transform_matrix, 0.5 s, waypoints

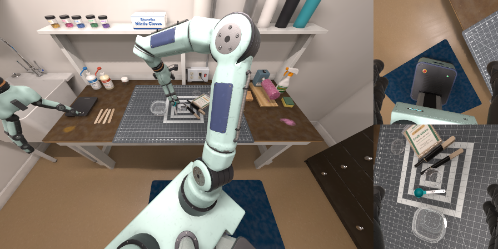R 521 -444 1045, -1 -43 -90, -75 60 -28, 152, tips 0 -92 177, 15 90 178, -15 90 178. L 590 111 1119, 0 0 -100, 30 -95 0, 152, tips 0 92 177, 15 -91 178, -15 -91 178. Camera 24 -54 1506, 43 -43 -79, -71 -70 0
right matrix: -0.660 -0.751 -0.007 0.521 -0.677 0.599 -0.428 -0.444 0.326 -0.278 -0.904 1.045; gripper: 0.152; thumb: 0.000 -0.092 0.177; index: 0.015 0.090 0.178; middle: -0.015 0.090 0.178
left matrix: 0.953 0.303 -0.002 0.590 0.303 -0.953 -0.002 0.111 -0.003 0.001 -1.000 1.119; gripper: 0.152; thumb: 0.000 0.092 0.177; index: 0.015 -0.091 0.178; middle: -0.015 -0.091 0.178

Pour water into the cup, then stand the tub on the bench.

right matrix: -0.388 -0.916 0.098 0.547 -0.783 0.272 -0.559 -0.416 0.486 -0.294 -0.823 1.010
left matrix: 0.952 0.306 -0.003 0.591 0.306 -0.952 -0.001 0.113 -0.003 0.000 -1.000 1.119
